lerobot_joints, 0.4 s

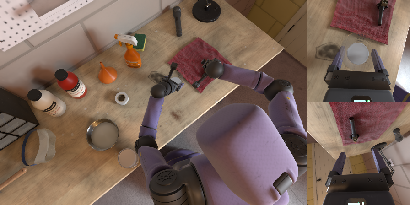R joints 68 38 -78 93 -145 86 -70, 460 -181 139, 49 -31 -82, 75 63 21, 68. L joints 36 13 -37 78 -132 54 -25, 459 -14 92, 45 -59 -66, -79 -61 0, 66. Torso joints 505. Camera 94 168 895, 34 -6 -94, -28 -96 -4
{"right_j1.pos": 67.8, "right_j2.pos": 37.8, "right_j3.pos": -78.3, "right_j4.pos": 93.1, "right_j5.pos": -144.5, "right_j6.pos": 85.6, "right_j7.pos": -70.3, "right_grip.pos": 100, "left_j1.pos": 36.2, "left_j2.pos": 12.7, "left_j3.pos": -36.8, "left_j4.pos": 77.8, "left_j5.pos": -131.9, "left_j6.pos": 54.3, "left_j7.pos": -25.2, "left_grip.pos": 97, "t1.pos": 504.8}

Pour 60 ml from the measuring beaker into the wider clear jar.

{"right_j1.pos": 67.9, "right_j2.pos": 37.8, "right_j3.pos": -78.2, "right_j4.pos": 93.2, "right_j5.pos": -144.5, "right_j6.pos": 85.7, "right_j7.pos": -70.3, "right_grip.pos": 100, "left_j1.pos": 30.8, "left_j2.pos": 19.6, "left_j3.pos": -33.4, "left_j4.pos": 88.4, "left_j5.pos": -130.6, "left_j6.pos": 57.4, "left_j7.pos": -26.3, "left_grip.pos": 93, "t1.pos": 504.2}
